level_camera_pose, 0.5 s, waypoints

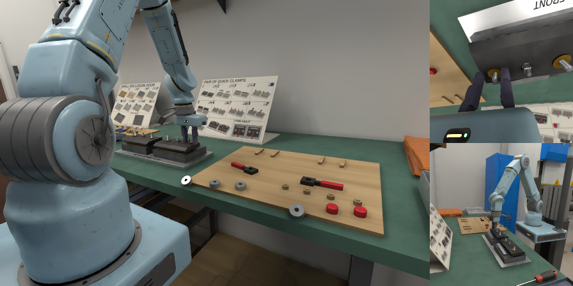R -106 194 732, 0 100 0, -83 0 56, 31. Base. Camera 267, -2 28 96, 100 6 0
R473548433500600500417500556031 B500500500

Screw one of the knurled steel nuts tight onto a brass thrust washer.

R473536433500600500417500556031
